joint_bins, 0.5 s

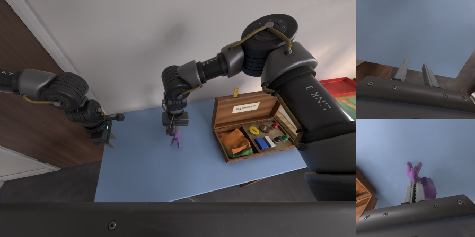R joints 105 -4 -113 101 -63 10 13, 445 12 146, 0 0 -100, -3 100 0, 3. L joints 113 45 -126 135 -65 -2 96, 385 302 152, 0 0 -100, -98 -20 0, 36. Torso joints 738. Base. Head 0 52. Camera 126 0 648, 62 0 -78, 0 -100 0

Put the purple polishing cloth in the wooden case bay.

125 135 138 135 117 124 194 1 128 128 128 128 128 128 128 84 128 128 128 128 128 128
